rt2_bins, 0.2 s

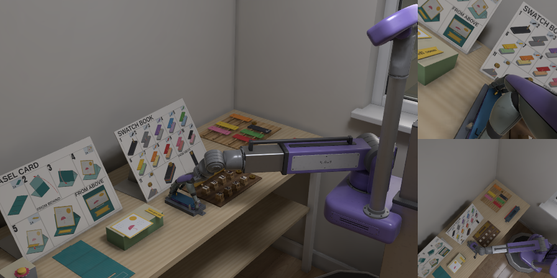R 591 470 30, 3 13 -99, 100 -3 3, 93, tips 15 -19 118, 22 108 116, 4 112 122, -13 114 115, -28 100 100. Base. Camera -494 1775 1135, 53 -72 -45, -81 -59 0

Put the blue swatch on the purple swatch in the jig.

0 128 128 127 128 127 129 0 129 125 127 128 128 129 128 134 126 127 128 127 128 128 128 128 128 128
